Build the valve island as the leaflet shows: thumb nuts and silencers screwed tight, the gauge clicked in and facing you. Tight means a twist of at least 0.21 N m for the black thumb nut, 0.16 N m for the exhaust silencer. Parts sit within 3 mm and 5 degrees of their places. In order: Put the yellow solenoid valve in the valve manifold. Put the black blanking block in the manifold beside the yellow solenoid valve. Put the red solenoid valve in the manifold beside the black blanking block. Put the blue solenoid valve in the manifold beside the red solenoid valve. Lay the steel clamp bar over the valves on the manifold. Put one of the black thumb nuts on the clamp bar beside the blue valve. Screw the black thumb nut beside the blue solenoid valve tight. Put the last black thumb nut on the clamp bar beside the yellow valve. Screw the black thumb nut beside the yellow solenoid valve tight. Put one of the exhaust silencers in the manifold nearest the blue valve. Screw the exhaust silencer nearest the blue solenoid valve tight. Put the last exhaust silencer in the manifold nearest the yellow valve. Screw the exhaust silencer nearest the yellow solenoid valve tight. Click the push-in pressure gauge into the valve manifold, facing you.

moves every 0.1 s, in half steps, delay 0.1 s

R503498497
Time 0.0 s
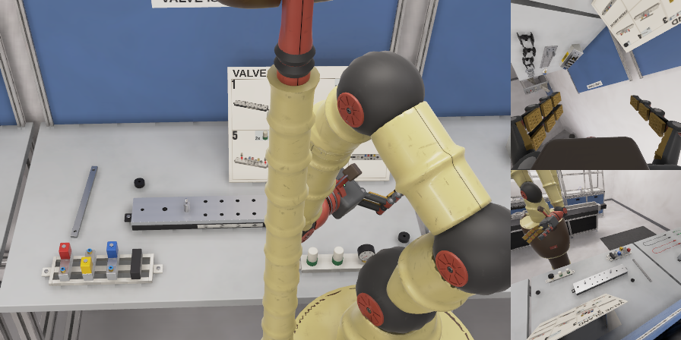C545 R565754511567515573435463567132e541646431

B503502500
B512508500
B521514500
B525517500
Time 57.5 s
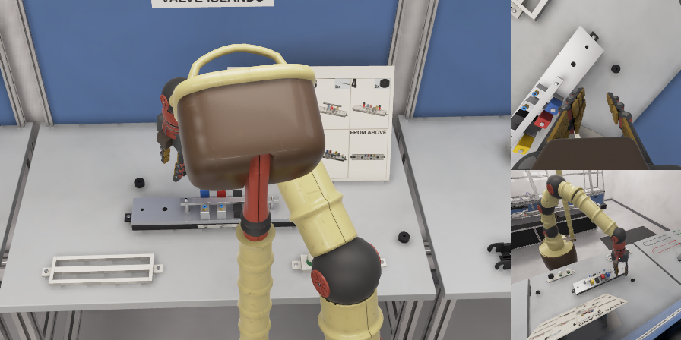C545 R446817569488597519424478561046e511711474

R409528533487452481500
R424528528481454482500
R442530519480460483500
R464532512485472490500
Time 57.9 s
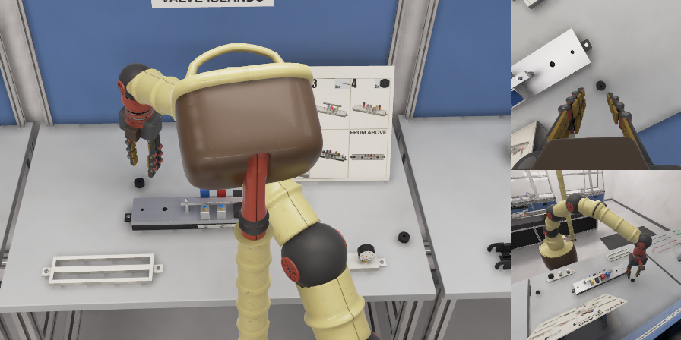C545 R429823575498600504406497535046e494730490

R483528504491482495500
R498514499496492499500
R503506497
hold
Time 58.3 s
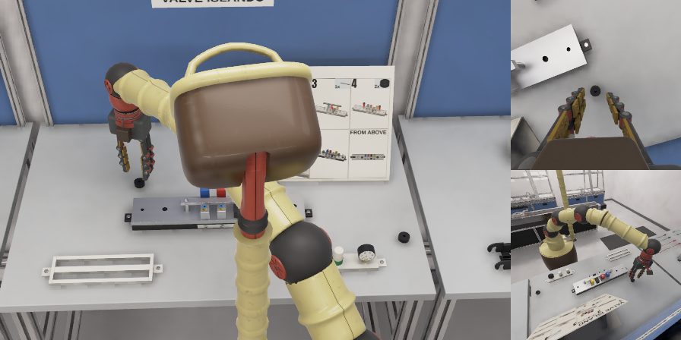C545 R427828576500600499404501527046e490737494

hold
hold
hold
R504506498
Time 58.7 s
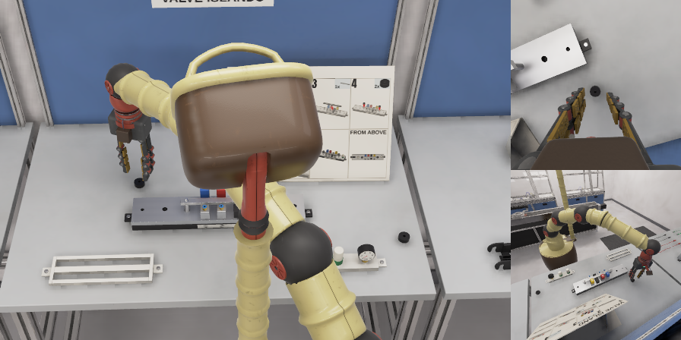C545 R427829576500600499404500528046e490738494

R505518497
R504532498
R504536498
R503534497
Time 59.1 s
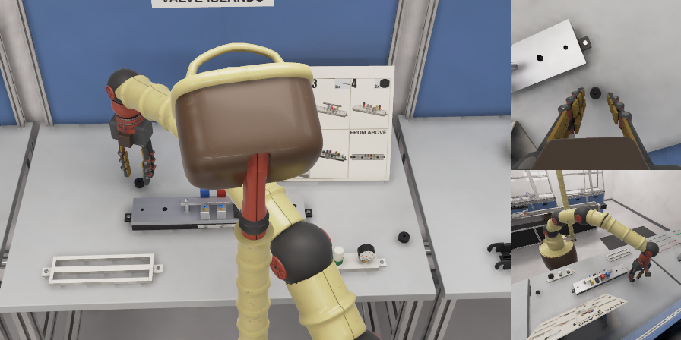C545 R427835576500600499404501528046e490740495

R503526497500500500473
R503514497
R504506498
R503500497502500501500
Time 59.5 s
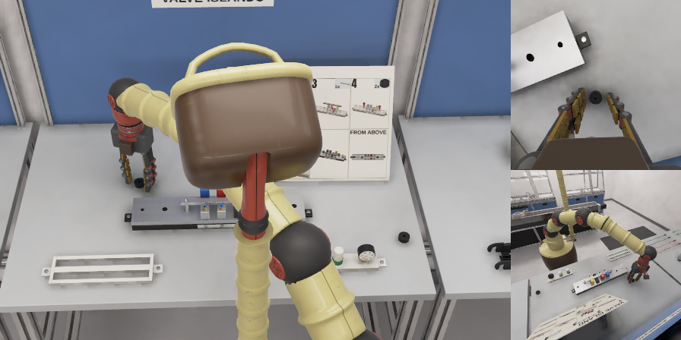C545 R427839576500600499404501528045e489741495

R503498497
hold
hold
hold
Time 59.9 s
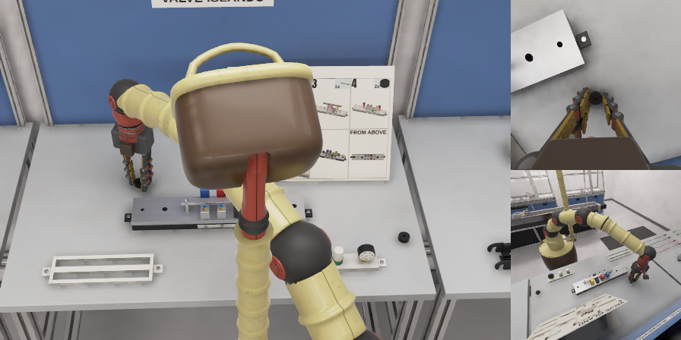C545 R427840576500600500404500528026e490741495

R503486497
R505476497502498501500
R515462489505490504500
R529454475510480506500
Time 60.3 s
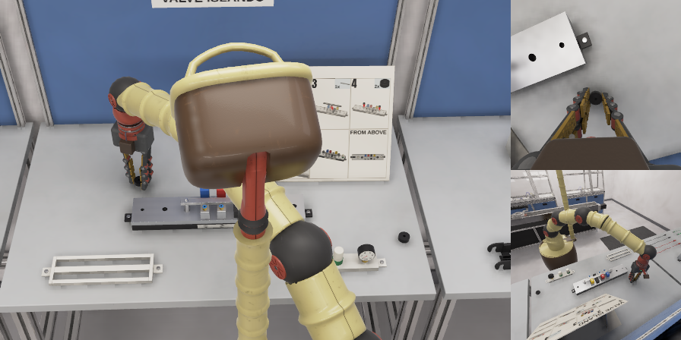C545 R428836575499600501403499525025e491737494

R552446457512472508500
R568444445513466506500
R582442433510462503500
R591438423504458498500
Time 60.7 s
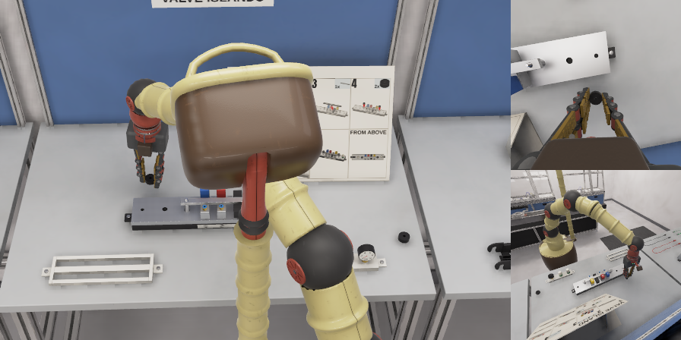C545 R441826565493599510400493501025e504717479

R594440420496456492500
R590448424489456485500
R570470442486462486500
R544496464486472488500
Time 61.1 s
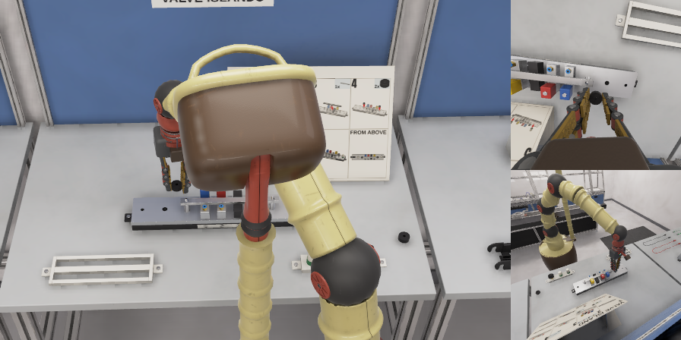C545 R458816550497600504404498472025e515705467

R521514481489484491500
R508516494
R503506497
hold
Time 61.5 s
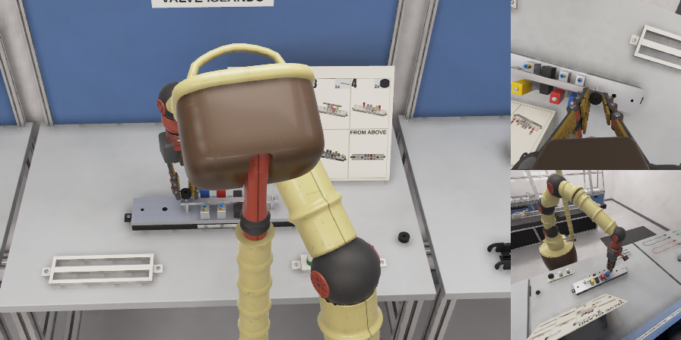C545 R460819548501600499406500465025e515706469

hold
hold
hold
hold
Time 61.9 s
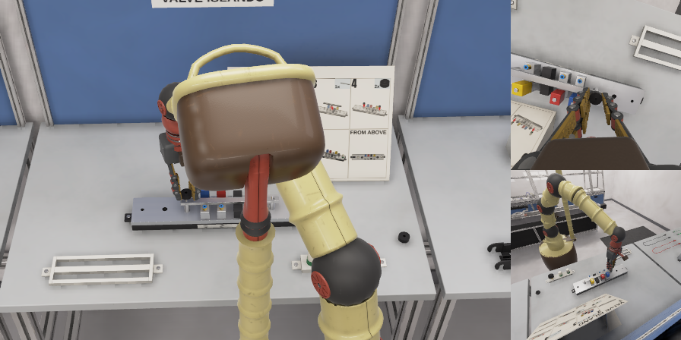C545 R461819548501600499406500465025e515706469

hold
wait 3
R501500498502500501500
R500504500
R502506501
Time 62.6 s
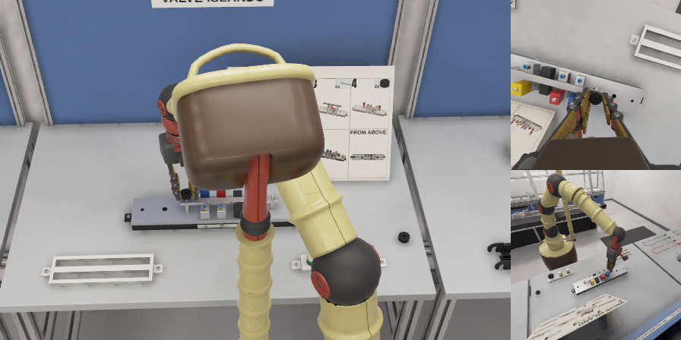C545 R460820548500600500406500465025e515706469

R502508501
R503508500
R503510497
R503496497
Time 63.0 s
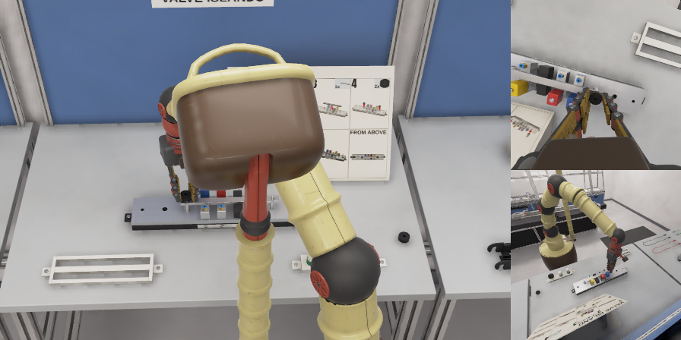C545 R460821548500600500406500465025e514707469

hold
hold
hold
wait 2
R503498497
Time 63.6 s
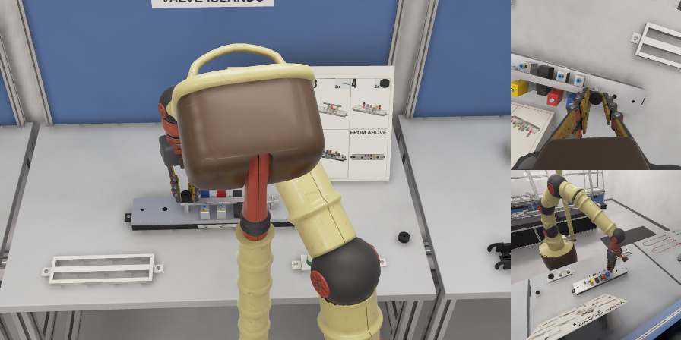C545 R460821548500600500406500465025e514707469

R501500496
R503500497
R504498498
hold
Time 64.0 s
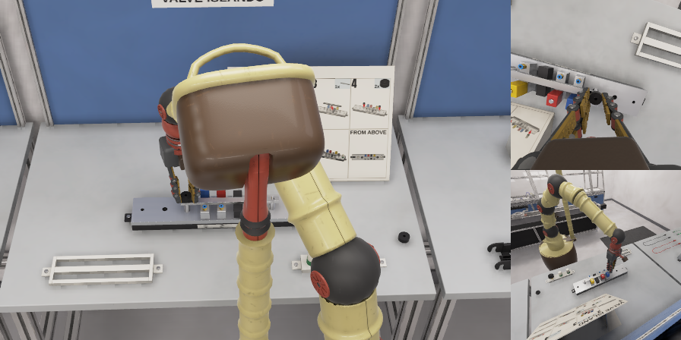C545 R460822548500600500406500465025e514707469

R503496500
hold
R502496501
hold
R500496500
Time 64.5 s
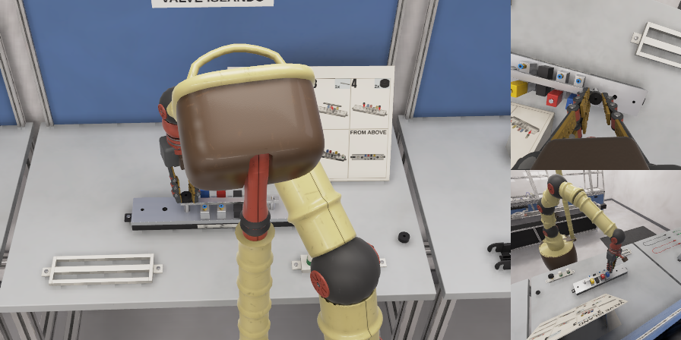C545 R460822548500600500406500465025e514707470

R498496499
R500496497
hold
R501496496
R503498497
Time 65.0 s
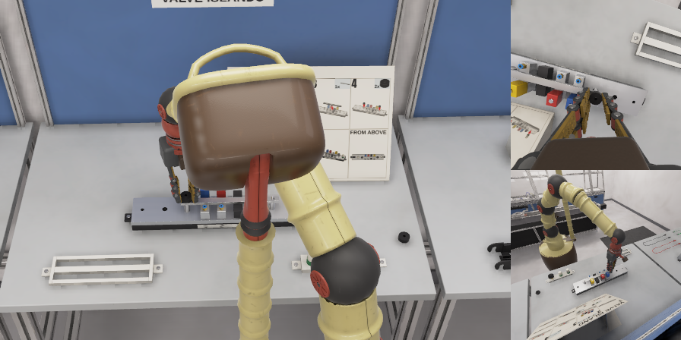C545 R460822548500600500406500465025e514707469

R503498500
R503498500
R501498498
hold
hold
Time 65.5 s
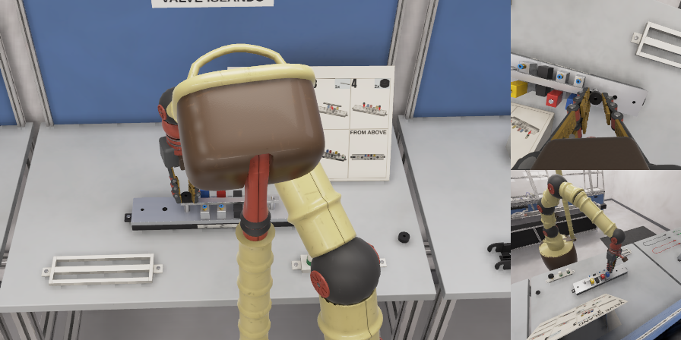C545 R460822548500600500406500465025e514707470

R503498500502548501500
R503498500502596501500
R503498500500618500500
R504498498500620500500
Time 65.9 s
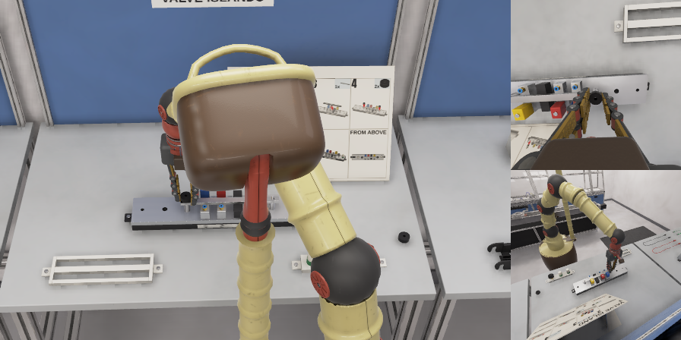C545 R460822548500600500402500518025e514707470

R504498498500620500500
R504498498500620500500
R504498498500620500500
R504498498500622500500
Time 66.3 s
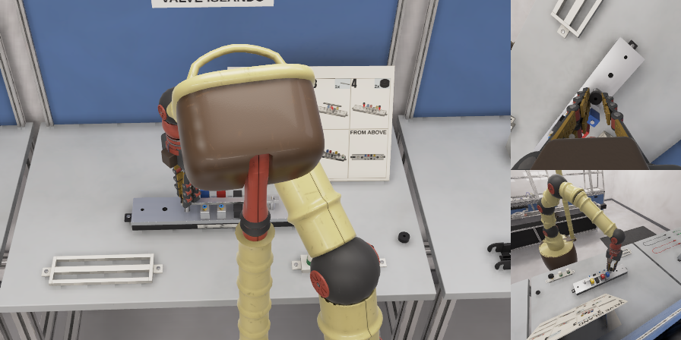C545 R461822548500600500449500586025e514707470

R504498498500622500500
R504498498500620500500
R504498498500620500500
R503498497500620500500
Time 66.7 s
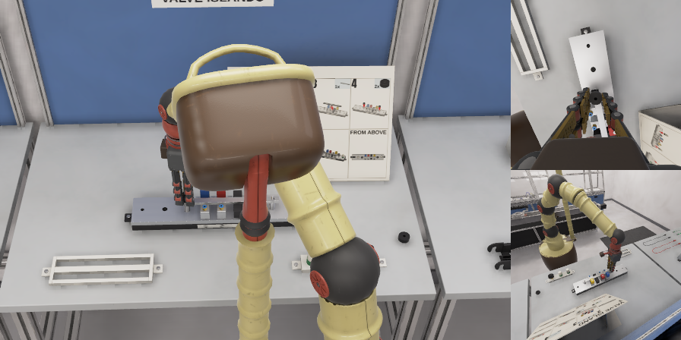C545 R461822548500600500532500595025e514707470

R503498497500622500500
R503498497500622500500
R503498497500620500500
R503498497500620500500
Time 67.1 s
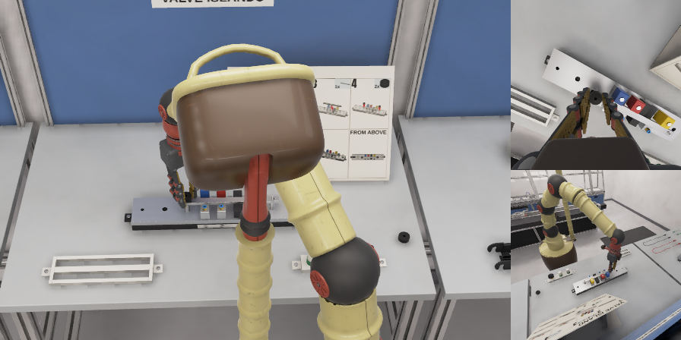C545 R461822548500600500593500537025e514707469

R503498497500620500500
R503498497500620500500
R503498497500620500500
R503498497499622502500
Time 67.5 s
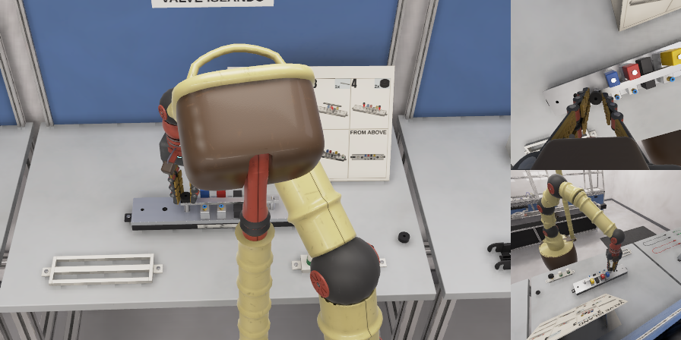C545 R461822548500600500589500454025e514707469

R503498497499622502500
R501498498500620500500
R501498498500620500500
R501498498500612500514
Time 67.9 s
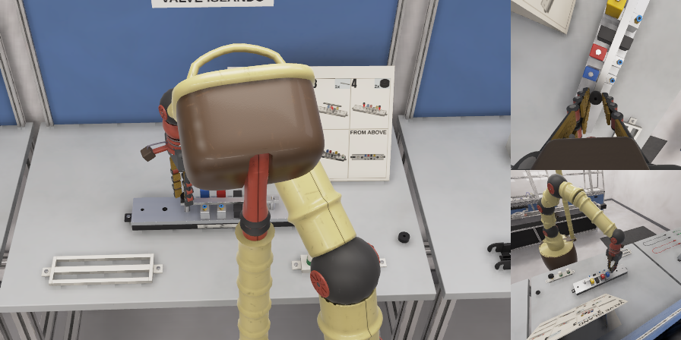C545 R460822548500600500523500403025e514707469

R501498498500574500506
hold
hold
hold
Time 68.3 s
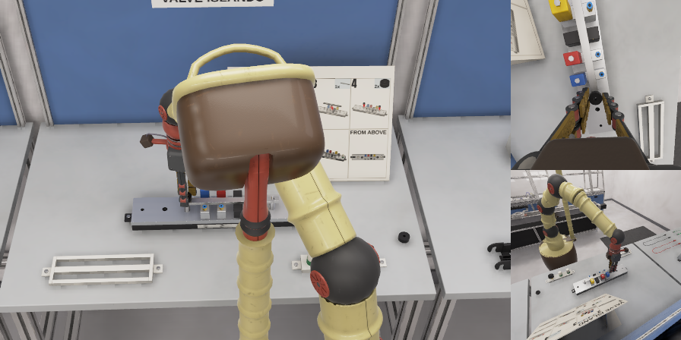C545 R460822548500600500490500400034e514707469

hold
hold
hold
hold
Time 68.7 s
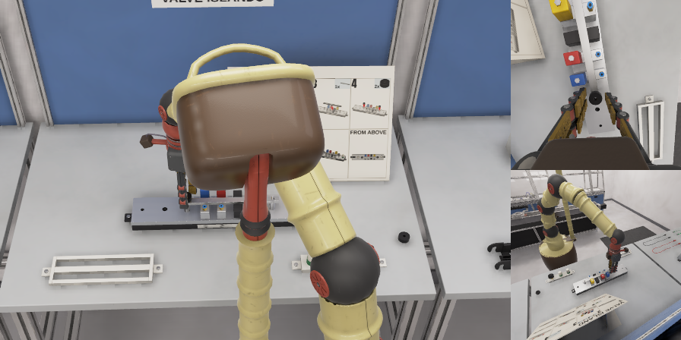C545 R460822548500600500491500400036e514707469

hold
hold
hold
R504486498500486500500
R504476498500464500500
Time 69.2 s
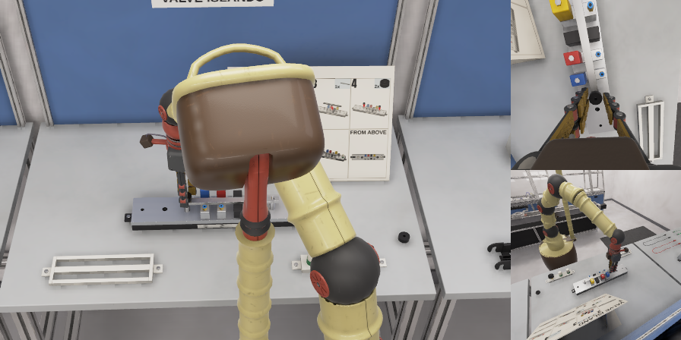C545 R460822548500600500491500400031e514706469

R504470498500428500500
R504474498500396500500
R503480500500380500500
R501488498500376500500
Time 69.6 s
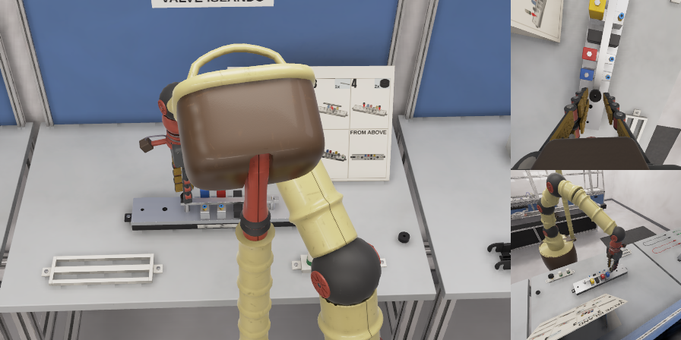C545 R461818548500600500547500412031e515705468

R501494498500376500500
R503496497500376500500
R503496497500376500500
R503496497500376500500
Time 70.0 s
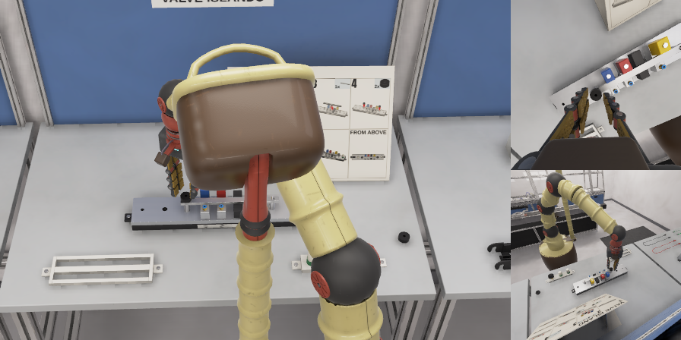C545 R461817548500600500598500480031e515705468

R501496498500376500500
R503496500500376500500
R503496500500376500500
R504498498500376500500
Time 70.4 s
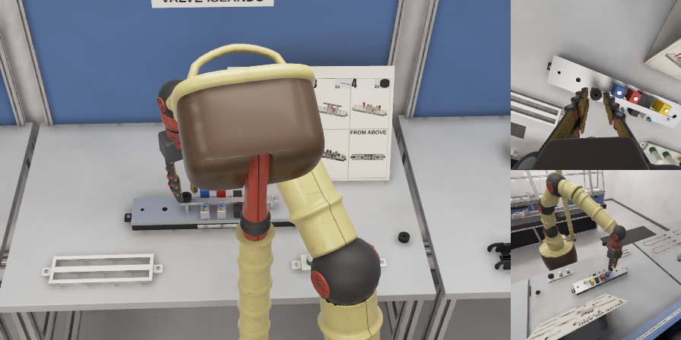C545 R461817548501600500578500563031e515705468

R503498497500376500500
R503496497500376500500
R501496498502376501500
R501496498502376501500
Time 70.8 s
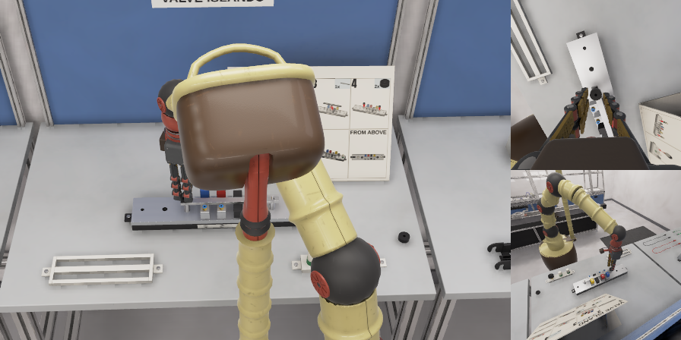C545 R461817548501600500500500600031e515705468

R503496497500378500500
R501496498500378500500
R501498498500376500500
R501502498502376501500
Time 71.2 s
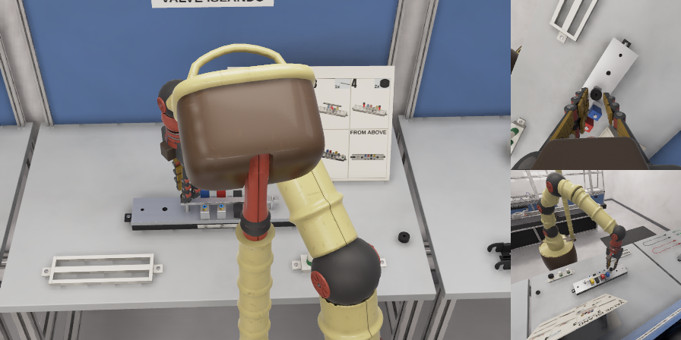C545 R461817548500600500423500564031e515705468

R503508497502376501500
R504516498500382500500
R503518500500410500500
R501518498500442500487
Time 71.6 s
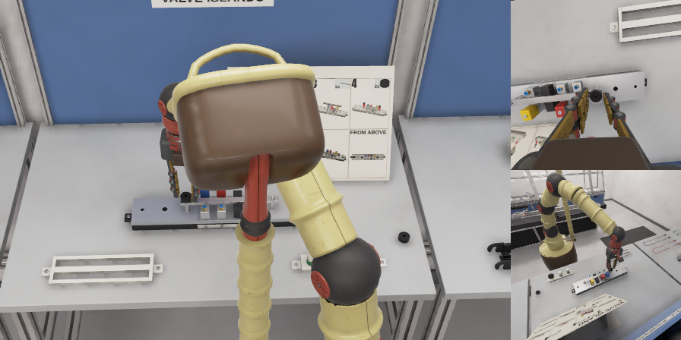C545 R461820548500600500401500484031e514706469

R503510497502470501500
R503502497502488501500
hold
R504494498500500500500
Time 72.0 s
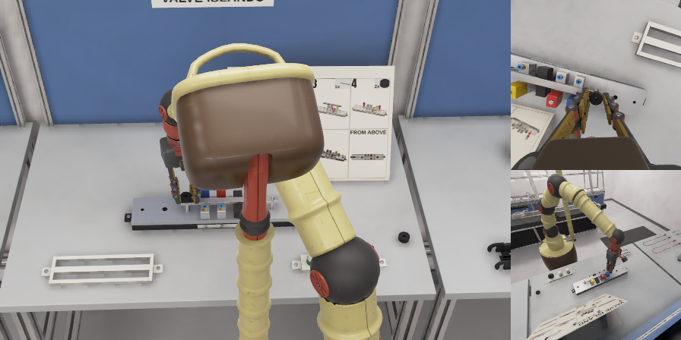C545 R460822548500600501406500465026e514706469

hold
hold
R504496498500548500500
R504496498500596500500
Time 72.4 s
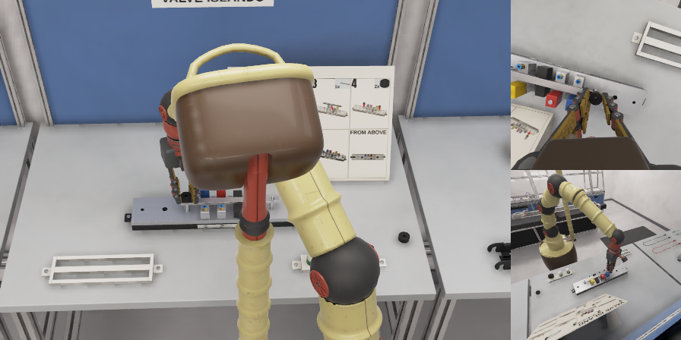C545 R460822548499600500405500468025e515706469

R504496498498620499500
R504496498498622499500
R504496498500622500500
R503496497500622500500
